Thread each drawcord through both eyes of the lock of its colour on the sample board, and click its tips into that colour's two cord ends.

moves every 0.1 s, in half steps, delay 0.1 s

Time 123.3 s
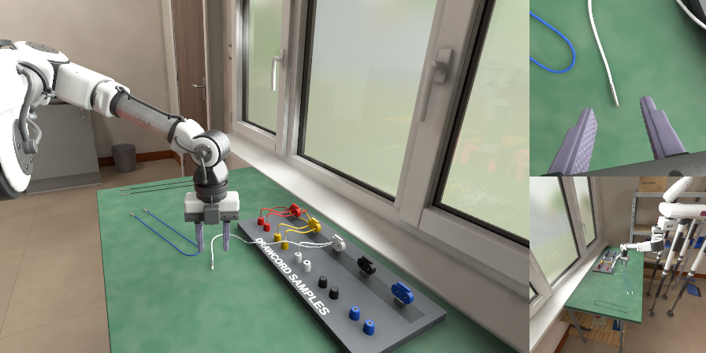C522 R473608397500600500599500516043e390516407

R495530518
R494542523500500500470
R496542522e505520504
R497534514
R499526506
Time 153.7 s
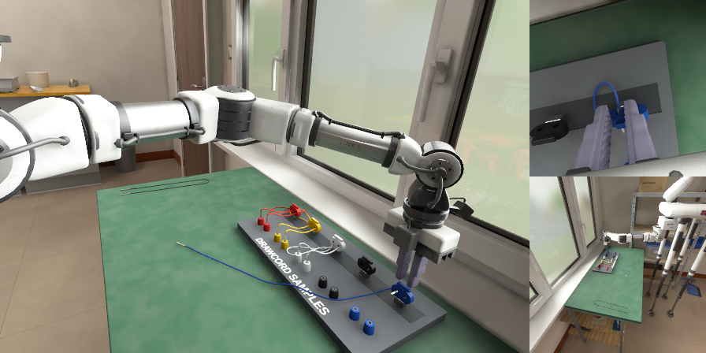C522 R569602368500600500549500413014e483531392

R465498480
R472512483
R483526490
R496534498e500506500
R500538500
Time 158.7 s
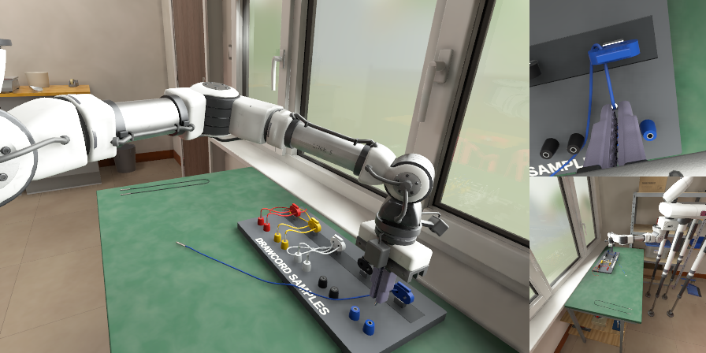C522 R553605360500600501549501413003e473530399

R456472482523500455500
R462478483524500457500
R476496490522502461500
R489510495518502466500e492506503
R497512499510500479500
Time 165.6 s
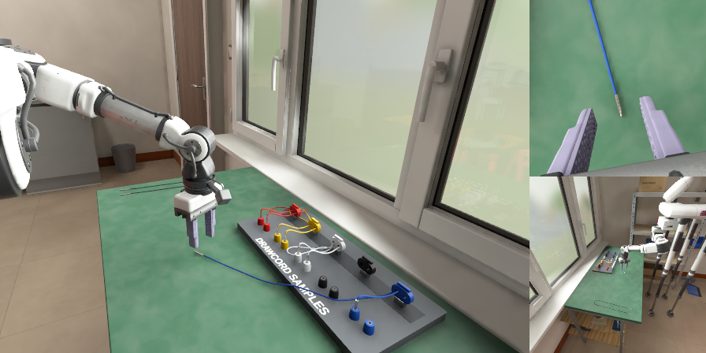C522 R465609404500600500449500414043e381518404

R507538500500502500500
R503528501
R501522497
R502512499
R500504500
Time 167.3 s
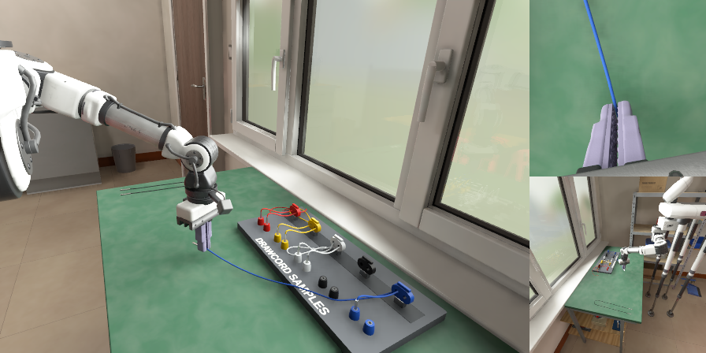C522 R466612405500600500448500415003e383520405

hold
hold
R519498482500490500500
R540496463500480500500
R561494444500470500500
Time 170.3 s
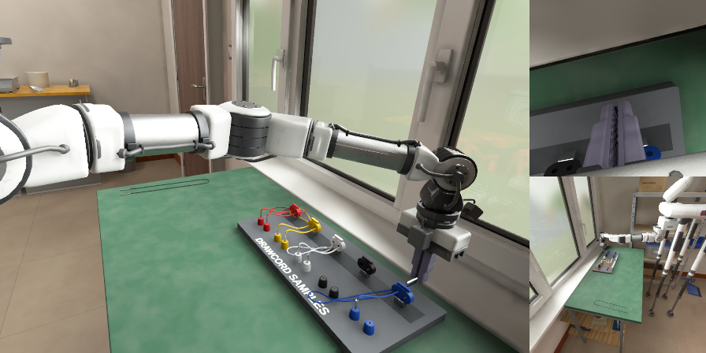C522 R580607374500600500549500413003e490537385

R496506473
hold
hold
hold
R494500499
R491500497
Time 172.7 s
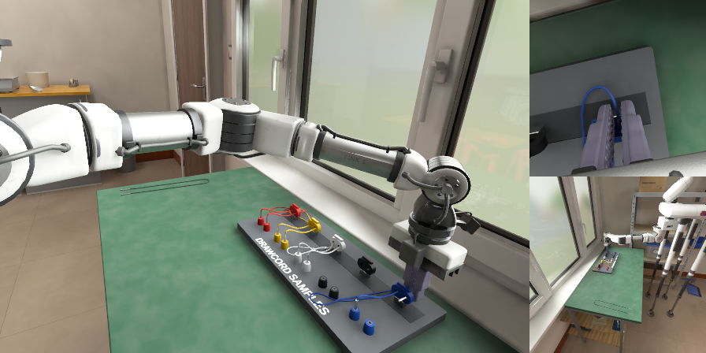C522 R572608365500600500549500413015e485536390

R503488501e502484499
R503466501
R494458495
R478468486
R468488481
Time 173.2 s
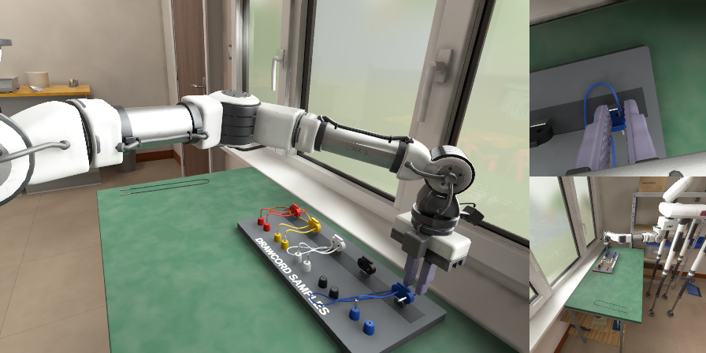C522 R571602364501600500549500413014e485533390

R466504482
R474518486
R488530493
R499536498
R503536501e504516495
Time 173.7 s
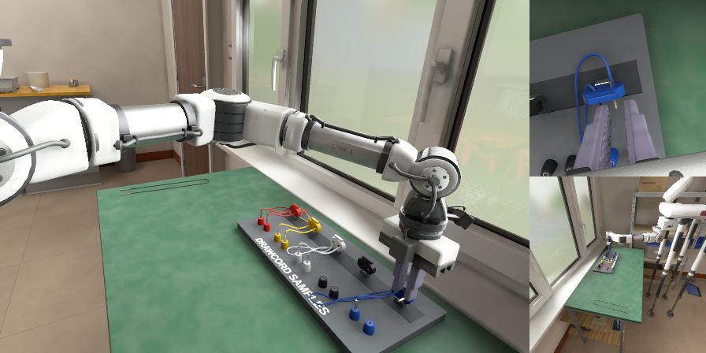C522 R565604361501600500549500413014e481533394

R502526499e505508497
R501514502
R501506502
R504498502500500500500
hold
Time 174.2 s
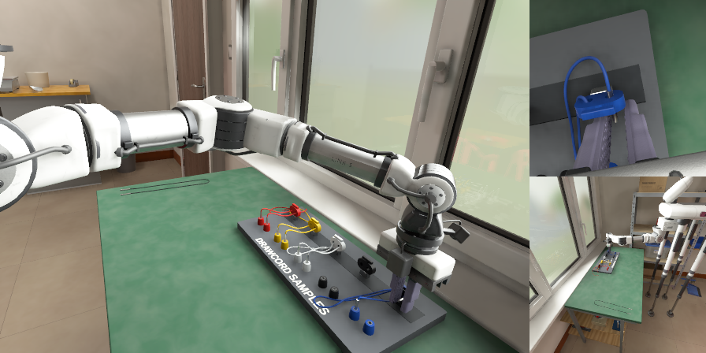C522 R565610360500600500549500413014e482536393

hold
R503500501502500499485
hold
hold
R502498503
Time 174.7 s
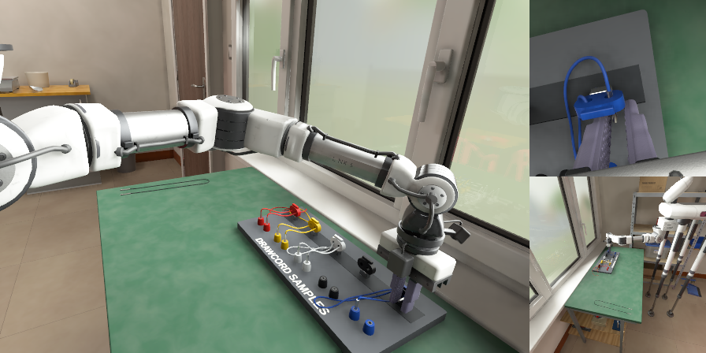C522 R565610360499600501549501413005e482536393

hold
hold
hold
R498500497
R490502492
R482504488
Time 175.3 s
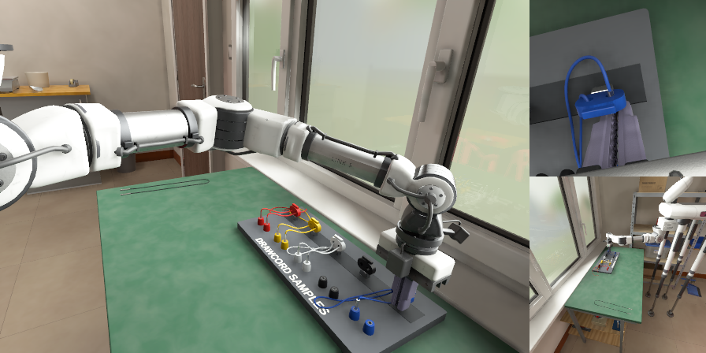C522 R564610360500600501549501413004e482536393

R479504487498500501511
R486504490
hold
hold
hold
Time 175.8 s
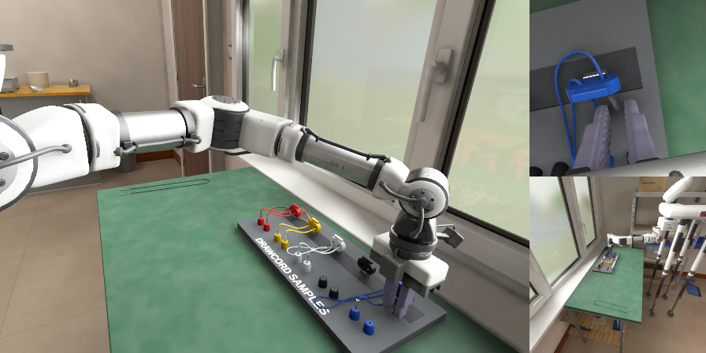C522 R561611358500600500549500413015e480536394

R501498502496500505500
R505498504492500513500
R509500506489500520500
R509500506489500522500
R509498506490500521500
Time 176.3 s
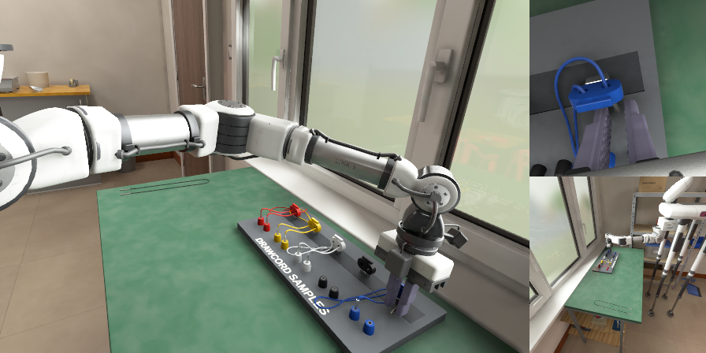C522 R562611359489599494549500413015e483538392

R510498508489500520500
R506498505493500514500
R502500503497500507500
hold
hold
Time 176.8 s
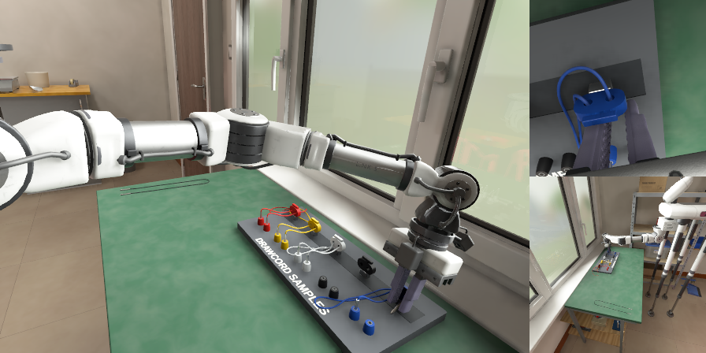C522 R563610360477596487549500413015e489540385

hold
hold
hold
hold
hold
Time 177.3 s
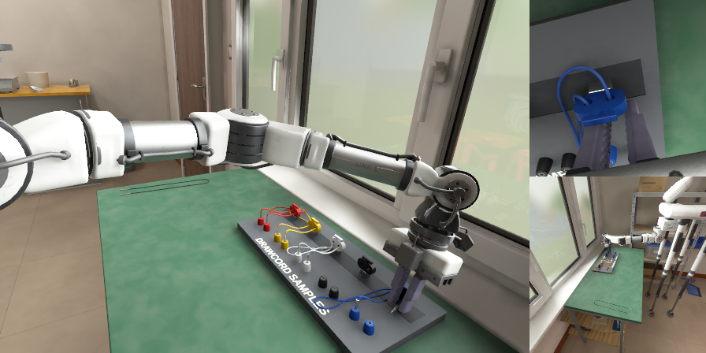C522 R563610360477597487549500413015e489540385

hold
hold
hold
R500502500
R499502498500500500485
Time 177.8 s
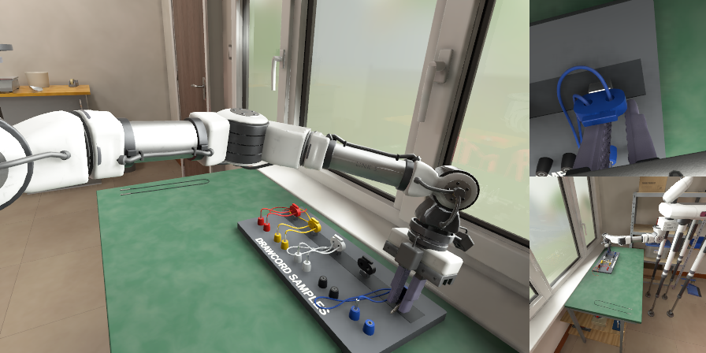C522 R563610360477597487549500413015e489540385

hold
hold
hold
hold
hold
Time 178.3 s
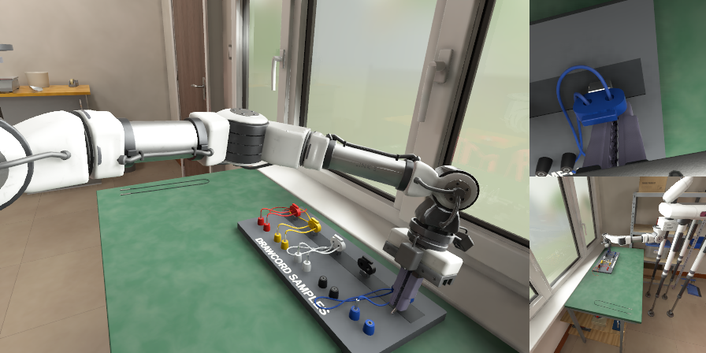C522 R563610360477597487549500413004e489540385

R496500498501500497500e497490507
R482494491507500488500
R466486482513500477500
R463478477518500466500
R464476476520500462500
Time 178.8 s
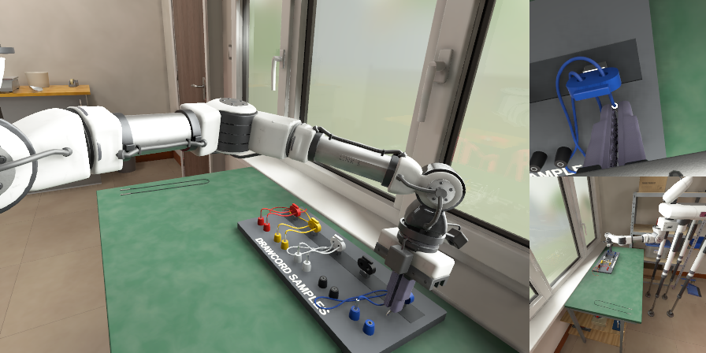C522 R559608357489599494549501413003e484537391

R468478478522500461500
R468478478521500459500
R470476477522500458500e462460523
R471476479522502458500e473460514
R475484481524502460500
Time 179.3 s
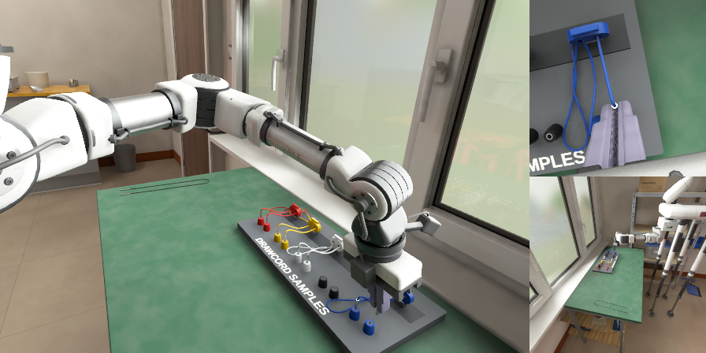C522 R550601351529594517549500413003e469525402

R480492485522500461500
R489504491520500462500
R495512496516500467500
R499510498511500480500
hold
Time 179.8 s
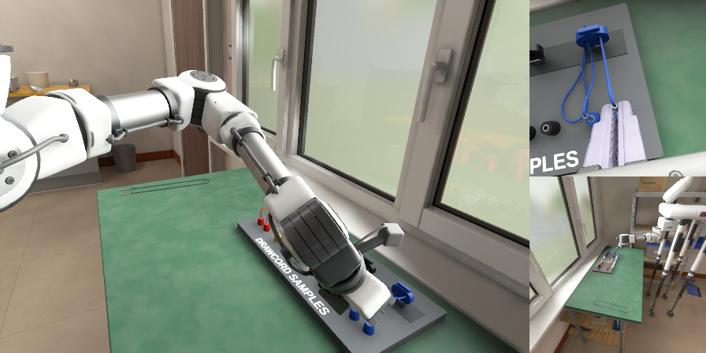C522 R547602349554578531549500413003e468527403

hold
hold
R501504502
R501508502e503496498
R498510501e502502499
R498508501e500506500
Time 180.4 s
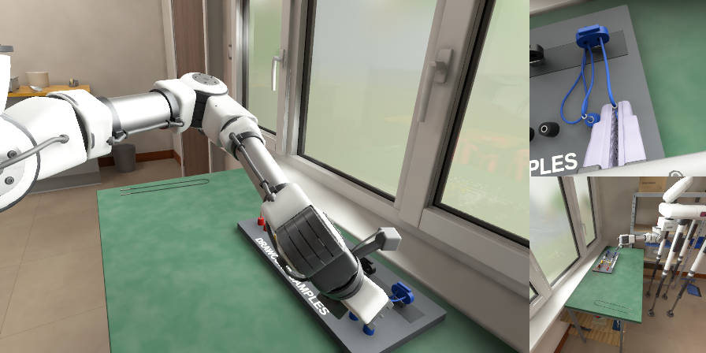C522 R547603349555577531549500413003e469527402

R498510501e502504499
R500510500e503504498
R500508500
R500508500
hold
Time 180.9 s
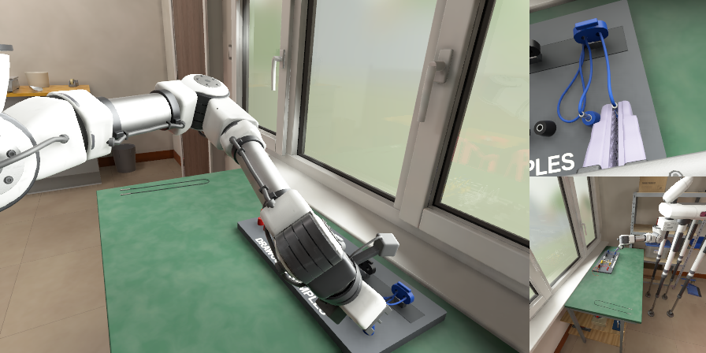C522 R547605349555577532549500413003e469529402

hold
R500504500
hold
R500506500
R500510500
R500514500
R500518500
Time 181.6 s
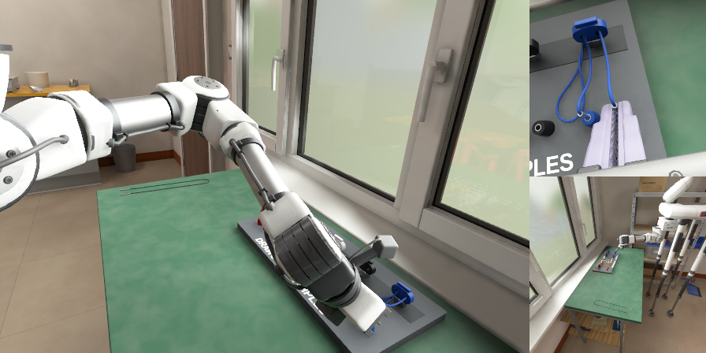C522 R547606349555577532549500413003e469529402

R500522500498500501500
hold
hold
hold
R500504500
R500502500498500501512
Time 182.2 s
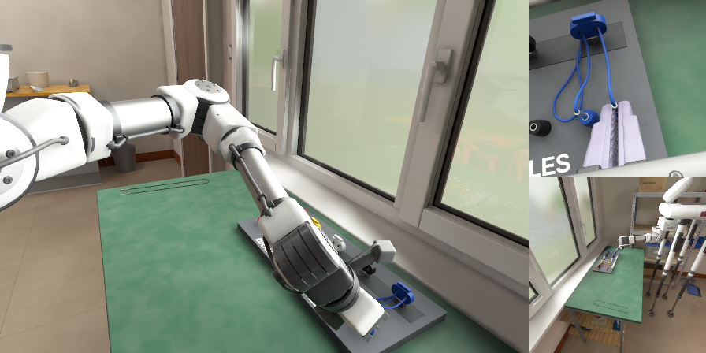C522 R547608349556577532549500413003e469531402

R500500500
hold
hold
hold
hold
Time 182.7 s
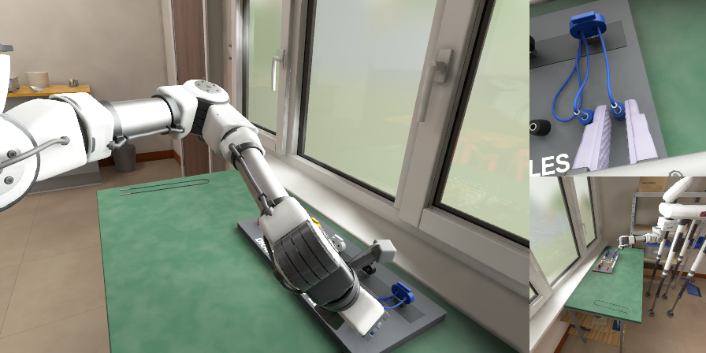C522 R547608349556577531549500413015e469531402

R500496500499500503500
R497476499495500511500e497474499
R493454497489500520500e492454503
R492442496485500525500e486450505
R494446495487500523500
R495468496491500516500
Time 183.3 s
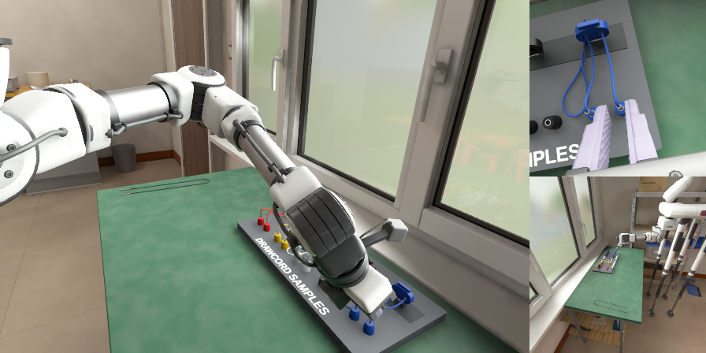C522 R546599348546585526549500413015e467523403

hold
hold
hold
hold
R470502527492502517500
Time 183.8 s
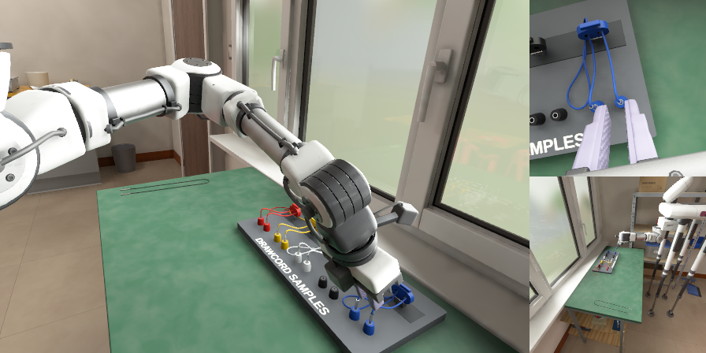C522 R545595348540589523549500413015e466521403

R438502554484502533528
R415500574478502542500e409488537
R407500580474502544500e404490534
R403498585478502539500
R400498585484504530500
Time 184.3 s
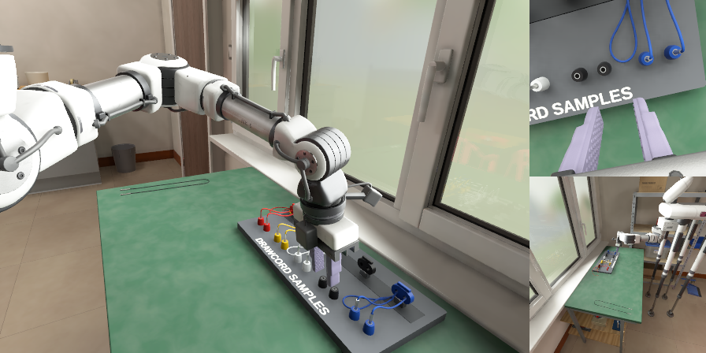C522 R527595364512599506548500412038e450519410

R402498583491504518500e391496518
R402500583e381490510
R404500582498502504500e380488502
R405500584499504503500
R405500584
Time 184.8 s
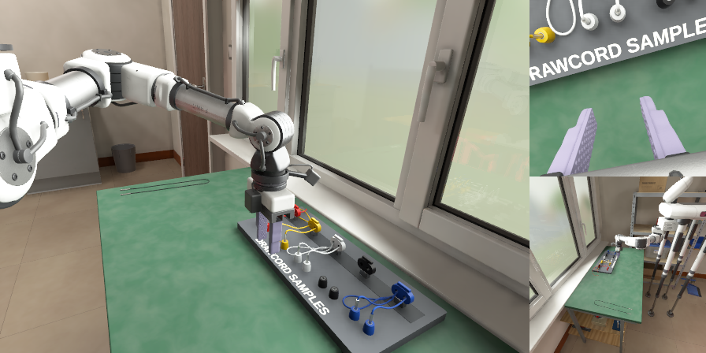C522 R498595388500600500545500410043e413518413

R404500582501502502500e383498478
R405500581500502500500e392492469
R405500581500504500500e396494464
R406500583e406500462
R406500583501502502500e417498460
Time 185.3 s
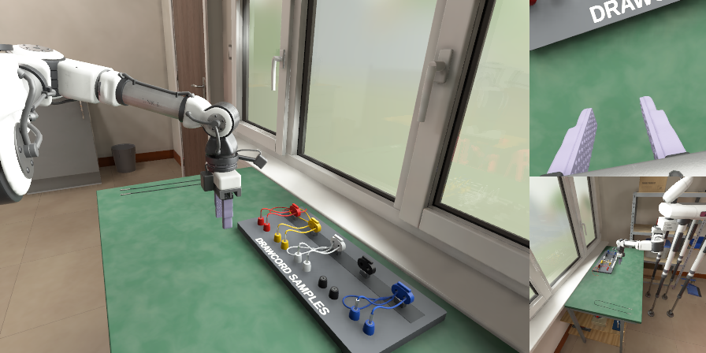C522 R475595408501600500542500409043e389517407

R405500584501502502500e426498458
R404500582500504500500e433502458
R405500581500504500500e443506462
R406502583e452504465
R406500583501502502500e460506469
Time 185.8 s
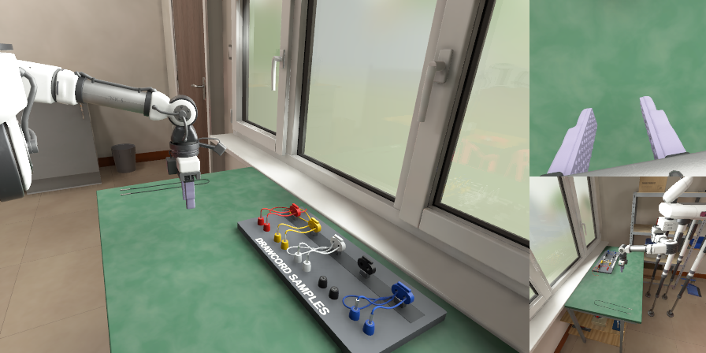C522 R450595429501600500540500408043e370518396

R405500584501504502500e468504474
R405500584e473506477
R404500582500502500500e479512483
R405500581500502500500e485514488
R406502583501504502500e496510498
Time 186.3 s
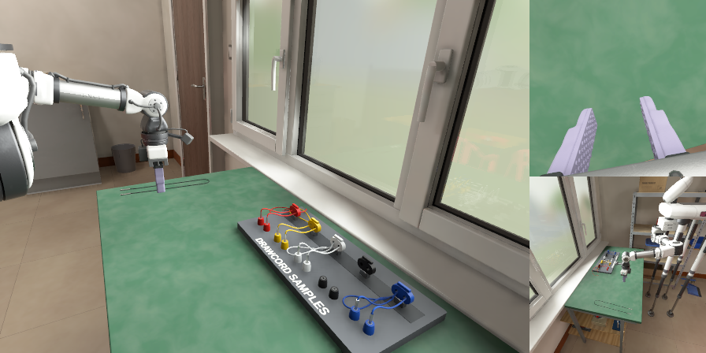C522 R425595451501600499538499407043e361520389

R406500583e503510505
R406500583501502502500e506518508
R411508580502502499500e511520512
R420518574502504499500
R430530564
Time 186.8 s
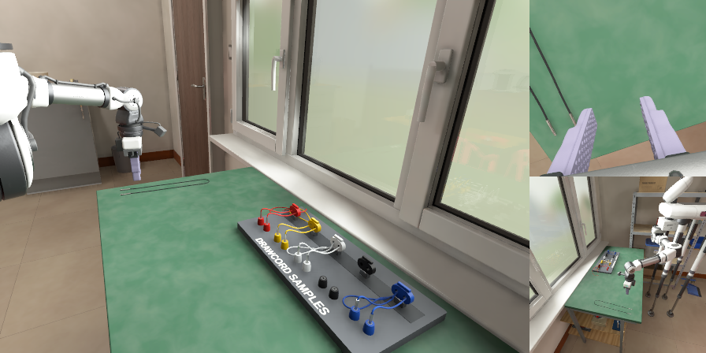C522 R398597474501600500535499406043e363526392

R442538554501502502500
R453548544
R463548535501502502500
R480532521e517512515
R496512508
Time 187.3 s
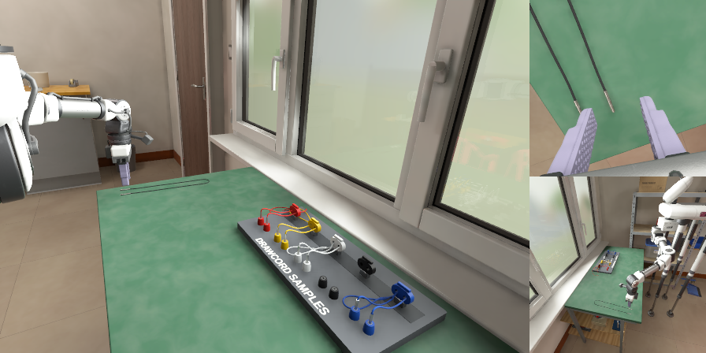C522 R386607484501600499533499406043e369534397

hold
hold
hold
hold
R506520508500492500500
R513540515500486500470
